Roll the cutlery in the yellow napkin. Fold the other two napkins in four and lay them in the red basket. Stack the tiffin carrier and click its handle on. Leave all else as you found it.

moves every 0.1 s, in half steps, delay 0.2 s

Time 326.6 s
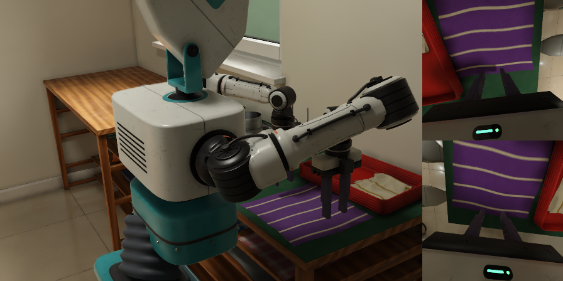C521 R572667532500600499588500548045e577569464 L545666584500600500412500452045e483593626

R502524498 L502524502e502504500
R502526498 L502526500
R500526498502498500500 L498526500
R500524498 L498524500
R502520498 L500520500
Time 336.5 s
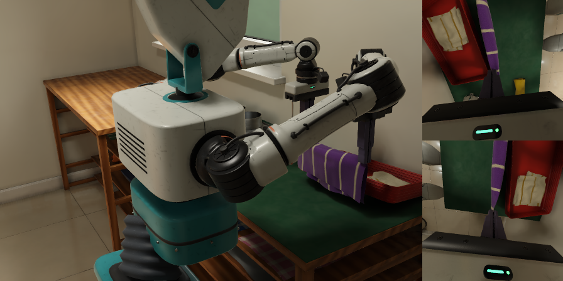C521 R593634543500600500588500548002e573563470 L565634595500600501412500452001e494579617

R505514503 L505512503
R505514503 L505514503
R505514503 L503514503
R504514501 L503514503
R504516501 L503514503
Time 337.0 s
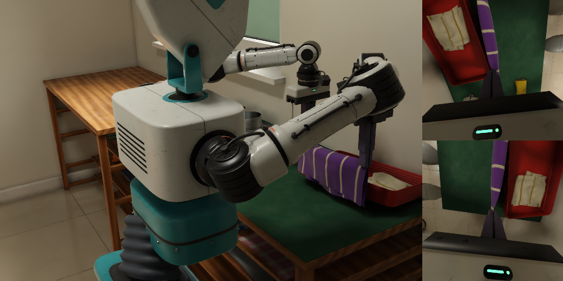C521 R594637543500600500588500548002e573564471 L566637595500600500412500452001e495580617

R504516501 L504514501
R502514502 L502514500
R502514502 L502514502
R502514500 L500514502
R500516498502500500500 L500514500
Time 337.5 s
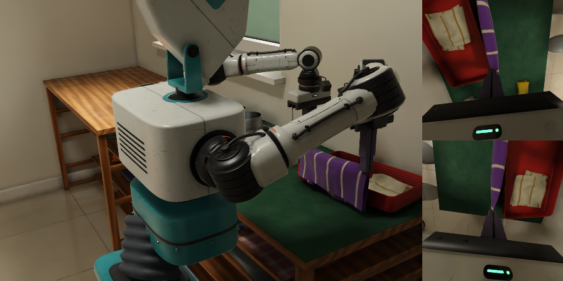C521 R595641544500600500588500548002e574566472 L567641596500600500412500452001e495582617

R500516498 L500514500
R500516500 L500514500
R500514500 L500514500
R500514500 L500514500
R500514500 L500514500e498502502
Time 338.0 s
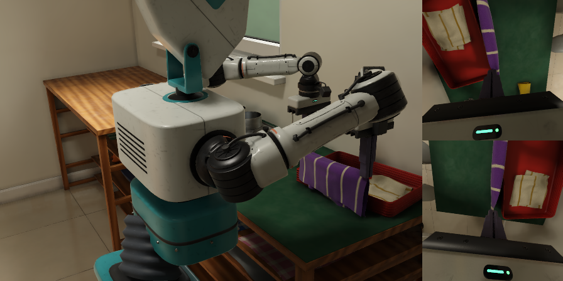C521 R595646544500600501588500548002e575568472 L567645596500600500412500452001e495584617

R500514500 L500514500e498500502
R500512500 L500512500
R500508500 L498510500
R500506500 L500506500
hold
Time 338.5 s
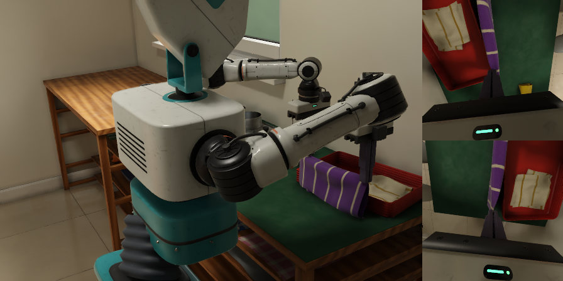C521 R595649544500600501588500548002e575570472 L567649596500600500412500452001e495585617

L500500500
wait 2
R493504503 L493504496501500496500
R487508505502498500500 L486508491504500493500
R481514510503496503500 L478512487507500489500
R478518514505496503500 L473516484507500487500
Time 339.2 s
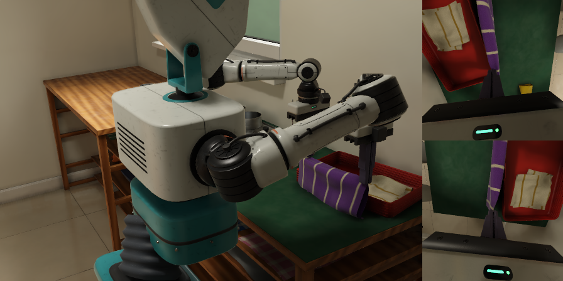C521 R595650544500600501588500548002e575570472 L566650595501600501412502452001e494586618

R475522519505494503500 L471520481508500483500
R474522523505494503500 L471522481508500483500
R477522530505494503500 L473522482508502483500
R480524534506496501500 L477522485508502483500
R479524538508496502500 L477522485507500485500e479502510
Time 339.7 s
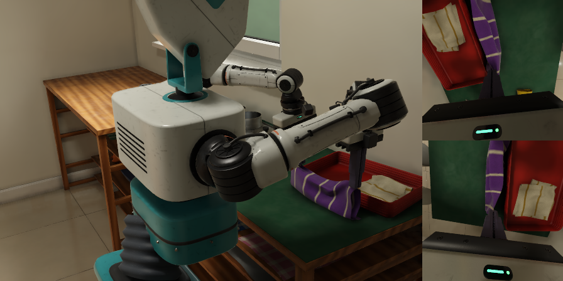C521 R589655548497600505585500552002e576573473 L559654591515598508414517452001e485588624

R476524542507494504500e494514527 L479522485507500485500
R476524544507494504500 L481522485507500485500
R475524546508494502500 L480524487507500485500
R478526544508494502500 L482526488507500485500
R480524545506494501500 L483528486509500486500
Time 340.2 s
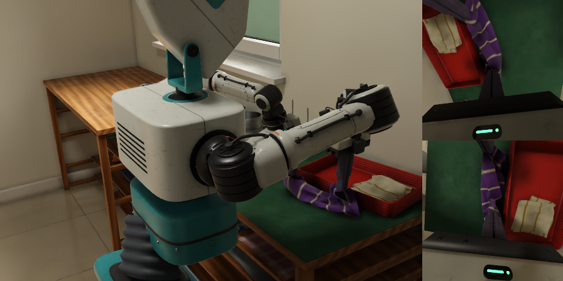C521 R582662559494599511583499556002e575577480 L553661587530594516417534455001e479589628

R482524545506494501500 L484532488509500486500
R486526544506494501500 L486532489507500485500
R491524539506496501500 L488528489505500487500
R493520533504496501500 L492524490504500491500
R496514526504498501500 L493520494504500493500
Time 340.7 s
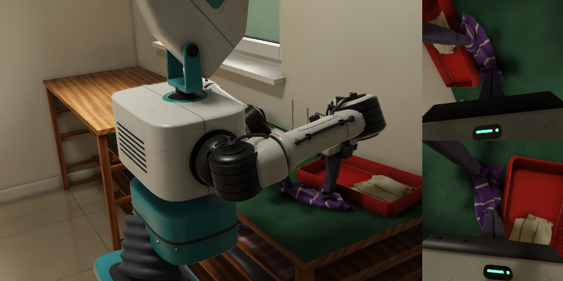C521 R577669572491598516579498561002e571585489 L549669583544587523424549458001e477595628

R498508516 L497514497503500495500
R498504508
L498502498
R500500500500498500500
L500500500
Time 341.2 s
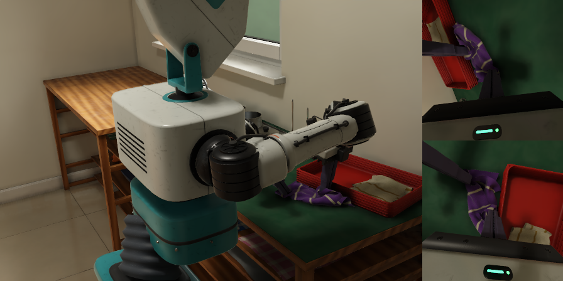C521 R576672578490598518579497562002e569589494 L547673582549583526427555460001e478600628

hold
hold
L498500500
L497500497500500502500
L493502496499500504500
L491500496499500504500
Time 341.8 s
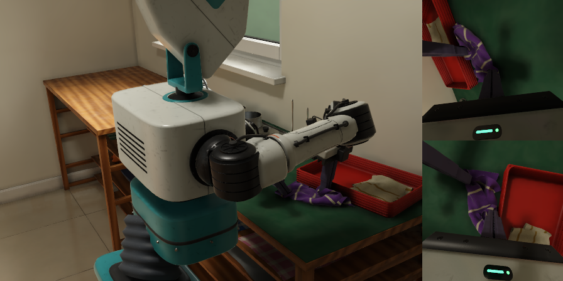C521 R576672578490598518578497562002e569589494 L547673582549583526427555460001e478600628

L489500493497500503500
L489500493497500505500
L489502495497500505500
L489502495497498505500
L489500493499498506500
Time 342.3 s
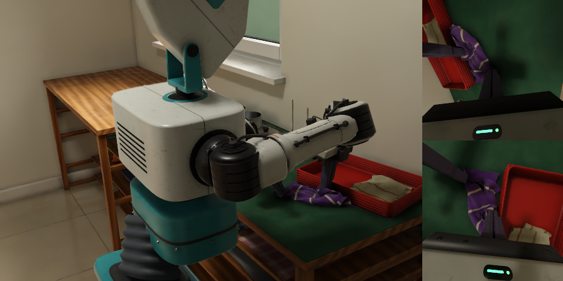C521 R576672578490598518578497562002e569589494 L544673580546586524425552459001e478599628

L489500493499500506500
L489500493497500505500
L489502493497500505500
L489502493497500505500
L487502493497500505500
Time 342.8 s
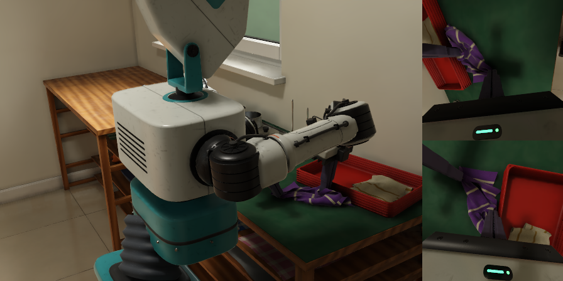C521 R576672578490598518578497562002e569589494 L541673579541588523422547457001e478599628

L489500493
L489500493499500504500
L489502493499500506500
L493500496
L498500500498500502500
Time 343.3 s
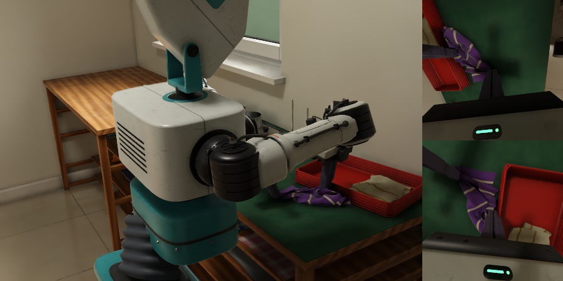C521 R576672577490598518578497562002e569589494 L539674577538590521421543457001e478599628

hold
L500500500
hold
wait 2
R503500503500502500500
R505500505
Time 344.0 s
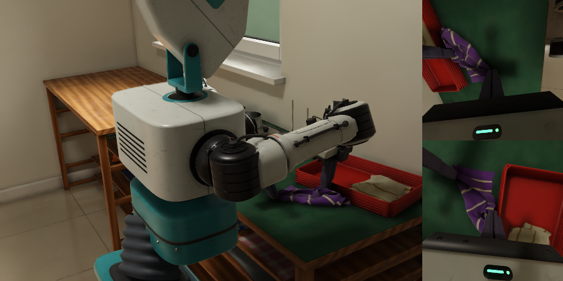C521 R576672578490598518578497562002e569589494 L538674577536591520420541456001e478598628

R507500506500502500500
R507500506500504500500
R507502506500504500500
R509500506500504500500
R508500508500504500500
